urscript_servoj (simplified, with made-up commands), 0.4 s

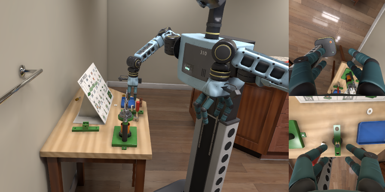R joints 81 125 -116 138 -112 65 -41, 200 -423 896, 0 0 -100, -53 -85 0, 44, tips 18 -30 131, 19 30 131, -19 30 131, -19 -30 131. L joints 84 85 -63 140 -74 104 46, 302 278 1116, -1 0 -100, 98 -18 -1, 54, tips 18 35 131, 19 -35 131, -19 -36 131, -19 35 131. Torso joints 760. Base. Camera 865 711 1455, -51 -77 -39, -84 53 6
right: servoj([1.4206, 2.1830, -2.0210, 2.4026, -1.9553, 1.1264, -0.7232])
right: rq_move(155)
right: set_thumb([0.018, -0.030, 0.131])
right: set_index([0.019, 0.030, 0.131])
right: set_middle([-0.019, 0.030, 0.131])
right: set_ring([-0.019, -0.030, 0.131])
left: servoj([1.4645, 1.4875, -1.0975, 2.4438, -1.2845, 1.8172, 0.8067])
left: rq_move(132)
left: set_thumb([0.018, 0.035, 0.131])
left: set_index([0.019, -0.035, 0.131])
left: set_middle([-0.019, -0.036, 0.131])
left: set_ring([-0.019, 0.035, 0.131])
set_torso([0.760])
set_base([0.000, 0.000, 0.0000])

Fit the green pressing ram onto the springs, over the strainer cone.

right: servoj([1.3959, 2.0961, -2.1476, 2.3247, -2.0526, 0.9928, -0.6774])
right: rq_move(154)
right: set_ring([-0.019, -0.031, 0.131])
left: servoj([1.4648, 1.4885, -1.0972, 2.4447, -1.2843, 1.8172, 0.8067])
left: set_middle([-0.019, -0.035, 0.131])
set_base([0.000, 0.000, -0.0004])
